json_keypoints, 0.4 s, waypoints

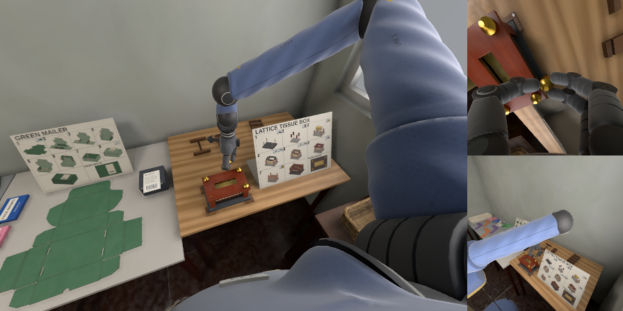R 631 -183 952, 0 0 -100, 86 -50 0, 14, tips 0 -20 158, 15 18 160, -15 16 159. Base. Head -19 48. Camera 131 -32 1586, 63 -22 -75, -33 -94 0
{"arm": {"points": [631.0, -182.3, 1071.6, 616.5, -174.2, 951.5, 646.2, -191.4, 951.7], "thumb": [0.0, -20.1, 158.2], "index": [15.2, 17.7, 159.7], "middle": [-15.2, 15.7, 159.5]}, "base": [0.0, 0.0, 0.000], "head": [-0.337, 0.836]}

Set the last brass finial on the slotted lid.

{"arm": {"points": [529.6, -103.7, 1069.0, 519.0, -102.3, 949.0, 538.8, -105.3, 948.9], "thumb": [0.0, -16.0, 156.7], "index": [15.2, 13.2, 157.6], "middle": [-15.2, 13.3, 158.5]}}
